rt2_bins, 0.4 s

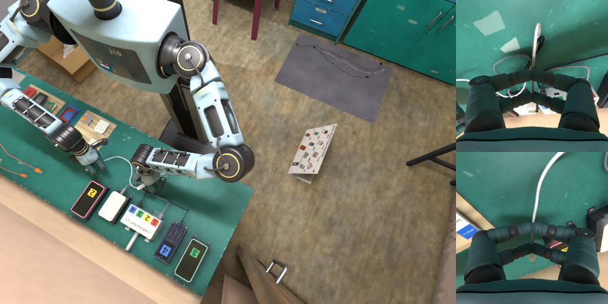R 382 -120 841, 15 5 -99, 52 84 13, 0, tips 19 -5 109, 19 7 109, -19 6 108, -19 -6 108. L 366 117 855, 22 -13 -97, 44 90 -2, 0, tips 19 5 110, 19 -6 109, -19 -6 107, -19 6 107. Base. Camera 424 477 1774, -30 -13 -95, -38 93 -1

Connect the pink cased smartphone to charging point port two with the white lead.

0 127 152 119 126 161 196 254 128 129 127 128 126 126 128 126 126 128 130 126 148 163 111 155 173 179 254 128 127 127 128 128 126 128 128 126 128 127 126 128 128 128
